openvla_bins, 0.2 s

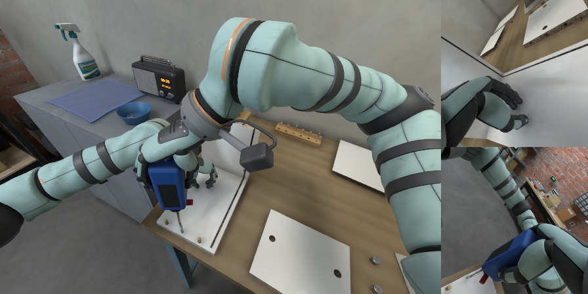R -79 56 269, -9 74 67, -99 -2 -11, 37, tips 13 13 104, 18 62 105, 3 62 105. L -51 107 494, -5 73 68, -97 13 -21, 18, tips 12 -24 104, 20 -55 105, 6 -55 105. Base. Head -14 32. Camera 443, 4 -74 -67

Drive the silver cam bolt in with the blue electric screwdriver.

128 129 129 128 128 128 69 128 128 128 128 128 128 128 128 128 128 128 128 128 128 128 58 128 128 128 128 128 128 128 128 128 128 128 128 128 128
